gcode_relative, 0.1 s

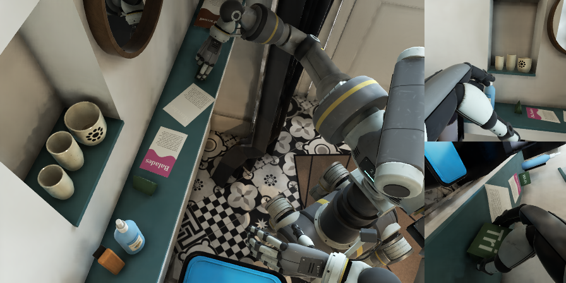R 317 -588 26, 31 -30 -90, 70 71 1, 55, tips 13 7 105, 20 75 106, 5 74 105, -8 35 47, -18 35 42. L 493 6 258, -3 -82 -58, -88 30 -38, 81, tips 13 10 103, 18 -89 104, 3 -89 105, -11 -90 102, -24 -88 86. Camera 696 116 954, -25 -42 -87, -86 51 0

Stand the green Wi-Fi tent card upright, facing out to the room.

T1 G91 G1 X-0.2 Y-0.4 Z-0.5 A0.0 B0.0 C0.0 S40.9
